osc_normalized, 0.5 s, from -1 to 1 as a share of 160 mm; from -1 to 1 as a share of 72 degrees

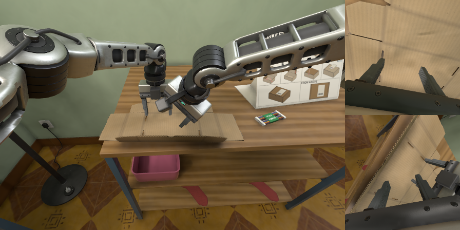R 459 -8 106, 35 29 -89, 53 72 45, 59. L 555 54 40, -12 -2 -99, 1 -100 2, 80. Base. Head 0 42. Camera 124 0 410, 74 0 -67, 0 -100 0

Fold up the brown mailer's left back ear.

[0.158, -0.047, -0.081, 0.191, 0.313, -0.304, -0.29, 0.311, 0.498, 0.025, -0.022, -0.149, 0.001, -0.17, 0.000, 0.000, 0.000, 0.000, 0.000]
